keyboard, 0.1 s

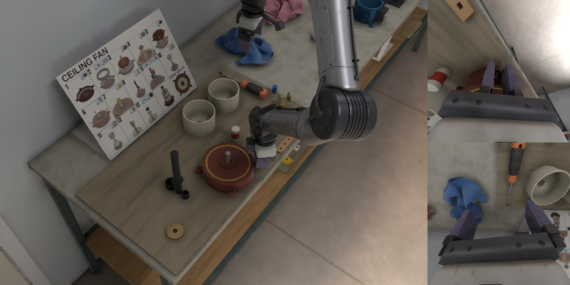R 120 921 1189, 0 100 0, -42 0 -91, 94. L 139 1048 786, 0 100 0, 12 0 -99, 18. Base. Camera 1105, 0 78 63, 100 0 0

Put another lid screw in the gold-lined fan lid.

L> x3
